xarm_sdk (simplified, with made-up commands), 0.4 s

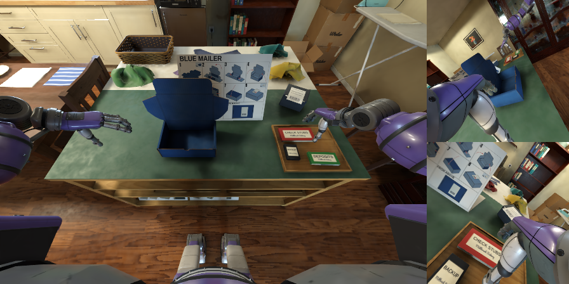R 471 -411 102, -1 1 -100, 100 0 -1, 89, tips 15 -5 124, 21 99 126, 4 99 126, -12 99 121. L 396 361 154, 10 -24 -97, -36 89 -26, 96, tips 15 13 123, 21 -106 124, 4 -107 125, -12 -107 121. Base. Head 0 57. Camera 100 0 578, 54 0 -84, 0 -100 0
right.set_servo_cartesian([470.7, -411.3, 101.9, -179.6, -0.5, 90.1])
right.set_gripper_position(789)
right.move_thumb(15.2, -5.1, 124.1)
right.move_index(20.7, 99.1, 125.7)
right.move_middle(3.8, 99.0, 125.5)
right.move_ring(-12.4, 99.4, 121.4)
left.set_servo_cartesian([396.3, 361.1, 153.9, -165.1, 0.1, -157.8])
left.set_gripper_position(850)
left.move_thumb(14.9, 12.6, 122.7)
left.move_index(21.0, -106.2, 123.6)
left.move_middle(4.0, -106.5, 125.5)
left.move_ring(-12.1, -107.2, 121.3)
base.move(0.0, 0.0, 0.0)
head.move(0.0, 57.2)

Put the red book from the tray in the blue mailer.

right.set_servo_cartesian([502.9, -402.6, 86.6, -179.8, -0.1, 90.1])
right.set_gripper_position(786)
right.move_thumb(15.3, -4.7, 124.6)
right.move_middle(3.7, 99.3, 125.5)
right.move_ring(-12.4, 98.9, 121.5)
left.set_servo_cartesian([396.6, 361.4, 154.0, -165.0, 0.1, -157.8])
left.move_thumb(15.0, 12.1, 123.0)
left.move_middle(4.4, -107.1, 125.4)
left.move_ring(-12.1, -107.3, 121.3)
base.move(0.1, 0.2, 0.0)
